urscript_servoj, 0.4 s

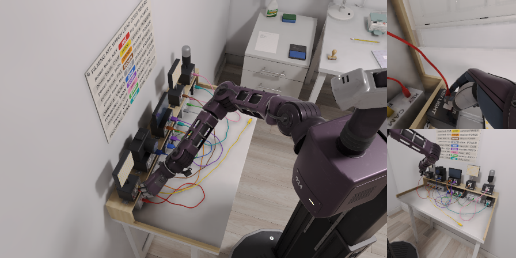R joints 22 63 -54 97 0 -23 11, 509 -327 940, 56 -45 -69, 62 78 0, 0, tips 13 33 104, 14 52 106, 5 36 59, -8 34 53, -17 32 49. Torso joints 823. Base. Camera 556 296 2048, -22 -58 -78, -93 36 0
servoj([0.3806, 1.1060, -0.9500, 1.6953, 0.0009, -0.3952, 0.1858])
rq_move(255)
set_thumb([0.013, 0.033, 0.104])
set_index([0.014, 0.052, 0.106])
set_middle([0.005, 0.036, 0.059])
set_ring([-0.008, 0.034, 0.053])
set_little([-0.017, 0.032, 0.049])
set_torso([0.823])
set_base([0.000, 0.000, 0.0000])

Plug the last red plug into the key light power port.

servoj([0.3956, 1.1044, -0.9589, 1.6681, 0.0148, -0.3750, 0.1766])
set_thumb([0.018, 0.063, 0.087])
set_index([0.020, 0.019, 0.087])
set_middle([0.006, 0.037, 0.056])
set_ring([-0.008, 0.034, 0.050])
set_little([-0.017, 0.032, 0.046])
